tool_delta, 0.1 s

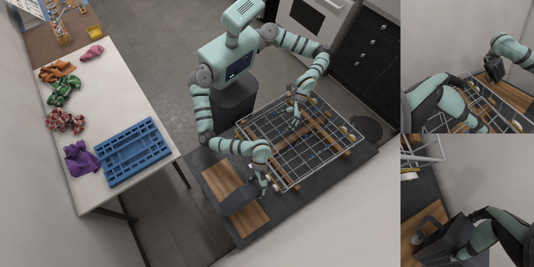R 145 1053 227, -48 82 -30, 48 -4 -88, 70, tips 12 -1 105, 20 83 106, 6 80 107. L 315 991 540, -67 71 -21, -30 0 95, 81, tips 12 10 103, 20 -89 104, 5 -89 105. Base. Camera 2101, -9 89 44, 100 10 0

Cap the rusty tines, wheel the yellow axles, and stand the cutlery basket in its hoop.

R502500499500498500485t500532498i500489502m499479496 L501500500t500500500i500501500m500500500 B500500500
